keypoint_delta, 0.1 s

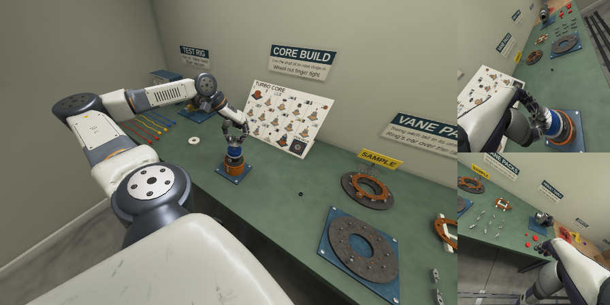R 530 247 -362, 0 100 0, 84 0 55, 96, tips 15 -12 123, 21 106 124, 4 106 125, -13 107 122, -28 104 102. L 25 373 478, 1 100 -1, -100 1 7, 36, tips 15 -20 124, 24 -71 125, 6 -71 125, -10 -43 56, -22 -42 51. Base. Head 57 43. Camera 1422, 0 69 73, 100 0 0

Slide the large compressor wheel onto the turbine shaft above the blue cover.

R500500500 L500514500515500499485501501t501489498i499505499m500507498r500500500l500500500 B500500500 E499500
